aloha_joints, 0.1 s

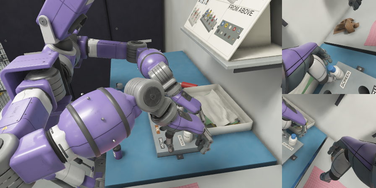R joints 121 93 -80 120 -102 66 -152, 460 -379 178, 0 0 -100, 100 4 0, 63, tips 15 8 124, 21 86 125, 4 85 125, -12 86 122. L joints 112 -2 -86 82 48 -68 57, 531 -207 92, 4 -3 -100, -84 54 -5, 38, tips 15 -20 124, 23 -73 126, 7 -73 125, -10 -40 66. Torso joints 359. Base. Camera 326 -762 597, 6 85 -52, 99 -12 -8
[1.952, -0.039, -1.502, 1.435, 0.835, -1.194, 0.990, 0.39, 0.015, -0.020, 0.124, 0.023, -0.073, 0.126, 0.007, -0.073, 0.125, -0.010, -0.040, 0.066, 2.118, 1.618, -1.392, 2.101, -1.773, 1.147, -2.650, 0.65, 0.015, 0.008, 0.124, 0.021, 0.086, 0.125, 0.004, 0.085, 0.125, -0.012, 0.086, 0.122, 0.359, 0.000, 0.000, 0.000]

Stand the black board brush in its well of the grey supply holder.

[1.971, -0.039, -1.483, 1.440, 0.854, -1.214, 0.981, 0.46, 0.015, -0.017, 0.124, 0.023, -0.076, 0.126, 0.007, -0.076, 0.125, -0.010, -0.040, 0.066, 2.118, 1.619, -1.392, 2.101, -1.773, 1.147, -2.650, 0.65, 0.015, 0.008, 0.124, 0.021, 0.086, 0.125, 0.004, 0.086, 0.125, -0.012, 0.086, 0.122, 0.359, 0.000, 0.000, 0.000]
